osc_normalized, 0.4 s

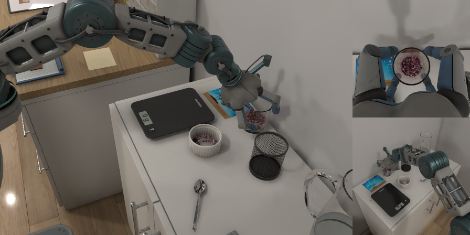R 850 -49 66, 57 -3 -82, -61 -68 -41, 91, tips 0 -55 157, 55 0 157, 0 55 157, -55 0 157. Camera 344 -627 709, 30 67 -68, 92 -40 1

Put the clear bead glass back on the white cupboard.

[-0.065, 0.001, 0.428, 0.001, 0.018, 0.000, -0.30, 0.000, -0.019, 0.000, 0.020, 0.000, 0.000, 0.000, 0.021, 0.000, -0.021, 0.000, 0.000]
